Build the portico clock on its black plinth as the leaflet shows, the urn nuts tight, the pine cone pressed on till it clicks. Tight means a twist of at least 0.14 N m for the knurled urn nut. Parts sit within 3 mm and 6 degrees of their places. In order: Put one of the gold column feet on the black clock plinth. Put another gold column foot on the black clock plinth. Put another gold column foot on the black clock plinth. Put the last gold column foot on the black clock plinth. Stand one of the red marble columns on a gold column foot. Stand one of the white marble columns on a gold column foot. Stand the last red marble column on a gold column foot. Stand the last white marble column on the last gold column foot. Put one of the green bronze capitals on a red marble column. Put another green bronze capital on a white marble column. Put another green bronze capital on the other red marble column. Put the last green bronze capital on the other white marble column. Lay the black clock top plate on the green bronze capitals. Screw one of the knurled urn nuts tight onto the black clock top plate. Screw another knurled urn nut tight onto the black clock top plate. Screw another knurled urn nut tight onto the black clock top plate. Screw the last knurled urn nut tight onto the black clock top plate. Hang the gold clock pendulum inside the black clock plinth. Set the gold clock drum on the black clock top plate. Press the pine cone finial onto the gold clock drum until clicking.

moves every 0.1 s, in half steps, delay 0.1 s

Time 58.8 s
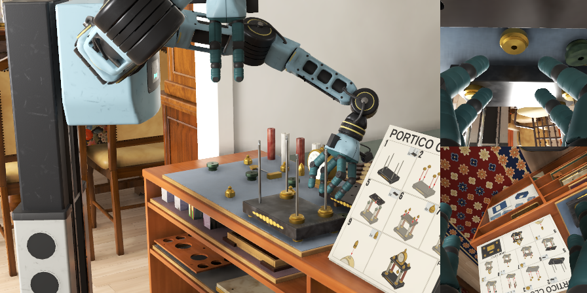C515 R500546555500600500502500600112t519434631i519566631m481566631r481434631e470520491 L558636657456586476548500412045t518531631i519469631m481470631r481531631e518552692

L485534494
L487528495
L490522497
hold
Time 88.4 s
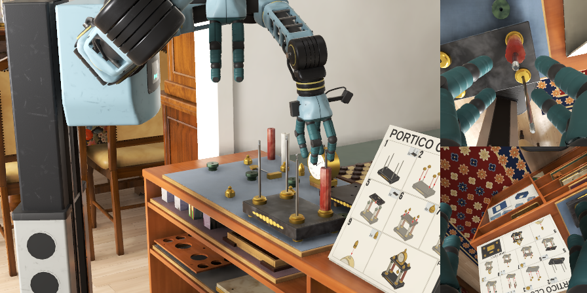C515 R500547554500600500502500600112t519434631i519566631m481566631r481434631e470520491 L550600629511599502524499403039t519527631i519473631m481473631r481527631e516523698

L503394570
L505412591
L504440611
L503464624e439498583
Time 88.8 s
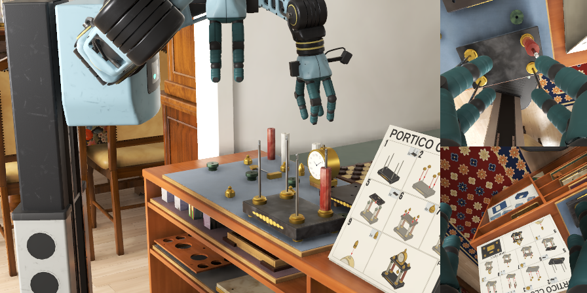C515 R500547554500600500502500600112t519434631i519566631m481566631r481434631e470520491 L551582642511599502523499403039t519527631i519473631m481473631r481527631e508518710

L501488632
L499504633
L497518632
L496526630
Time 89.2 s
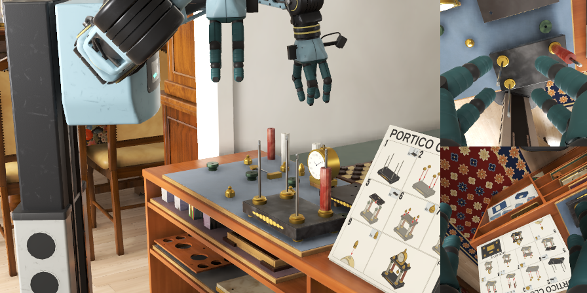C515 R500546555500600500502500600112t519434631i519566631m481566631r481434631e470520491 L551580664510599501523499403039t519527631i519473631m481473631r481527631e496522725

L494532629
L494538629
L491542629
L489542626
